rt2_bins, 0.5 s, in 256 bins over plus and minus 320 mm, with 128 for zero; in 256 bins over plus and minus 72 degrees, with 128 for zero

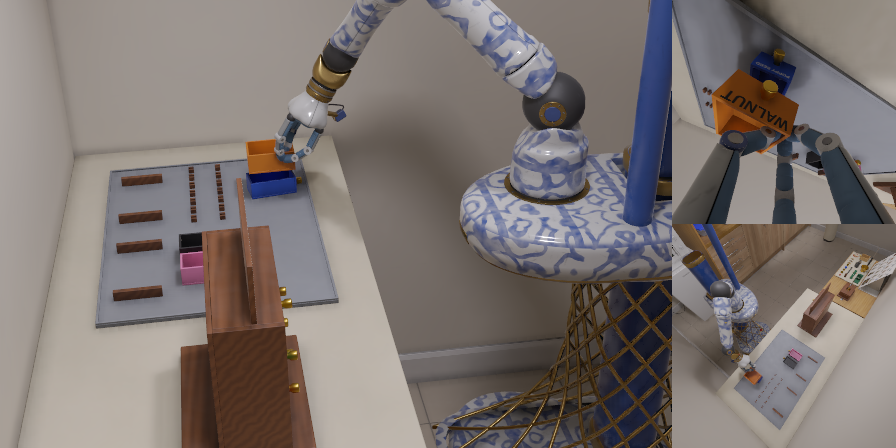R 538 -291 911, 50 1 -87, -2 100 0, 0, tips 0 -10 146, 5 4 146, -5 4 146. Base. Camera 634 1663 1871, -9 -86 -50, -99 12 -3

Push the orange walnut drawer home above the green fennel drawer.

0 122 184 129 128 128 127 215 128 128 128 128 128 128 128 128 128 128 128 128
